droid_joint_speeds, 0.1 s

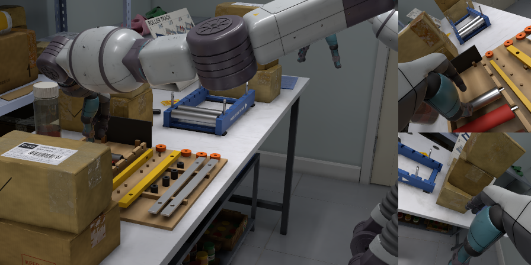R joints -19 22 52 138 44 -81 5, 304 -562 167, 0 0 -100, 94 -34 0, 119, tips 21 -14 152, 30 130 154, 6 130 155. L joints 81 37 -70 61 107 -72 -80, 797 237 92, 0 0 -100, 5 100 0, 18, tips 21 -31 154, 23 -85 155, 9 -54 93. Torso joints 515. Base. Camera 146 1513 617, 26 -90 -34, -96 -29 3

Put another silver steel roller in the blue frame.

[0.00, 0.00, 0.00, 0.01, -0.01, 0.00, 0.01, 0.00, 0.000, 0.000, 0.000, 0.000, 0.000, 0.000, 0.000, 0.000, 0.000, 0.00, 0.00, 0.00, -0.01, 0.00, 0.00, -0.01, 0.85, 0.000, 0.000, 0.000, 0.000, 0.000, 0.000, 0.000, 0.000, 0.000, 0.000, 0.000, 0.000, 0.00]
